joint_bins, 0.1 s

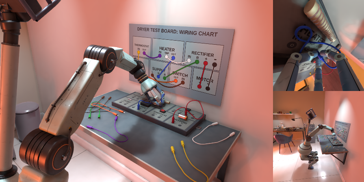R joints -17 32 69 -48 79 108, 614 2 50, 11 -67 -73, 19 -71 68, 8, tips 0 -11 144, 12 7 146, -10 6 146. Torso joints 19. Base. Camera -222 -545 505, 71 61 -36, 66 -76 1

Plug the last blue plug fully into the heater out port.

128 128 128 128 128 128 0 128 128 128 128 128 128 128 128 128 128 128 128 128
